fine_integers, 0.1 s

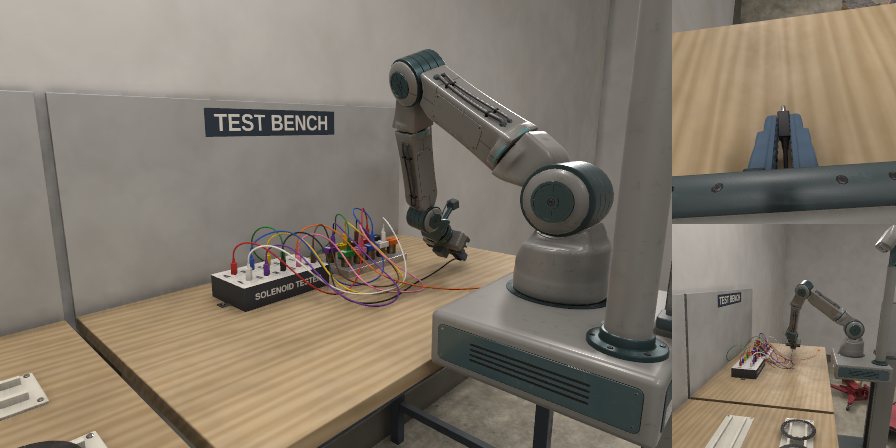R 440 -336 32, -2 -80 -60, -100 3 -2, 11. Base. Camera -201 786 377, 70 -69 -20, -70 -71 -1
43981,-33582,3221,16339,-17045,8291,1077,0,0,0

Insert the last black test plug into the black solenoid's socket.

45542,-32590,6557,16717,-18709,7392,0,-6,0,2
